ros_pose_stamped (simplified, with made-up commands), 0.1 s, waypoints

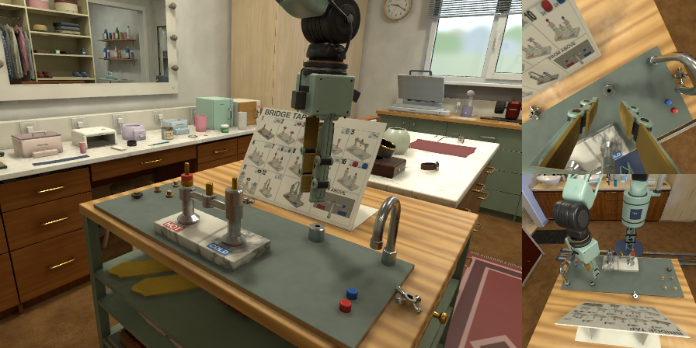R 959 -329 1006, -2 1 -100, -62 -78 1, 52. Camera 323 -681 1257, 75 59 -30, 63 -78 4
pose: {position: {x: 0.9593, y: -0.3293, z: 1.0064}, orientation: {x: -0.945, y: 0.328, z: 0.012, w: 0.001}}
gripper: {position: 0.0518}

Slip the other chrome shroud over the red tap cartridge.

pose: {position: {x: 0.9697, y: -0.3284, z: 0.9727}, orientation: {x: -0.956, y: 0.294, z: 0.000, w: -0.001}}
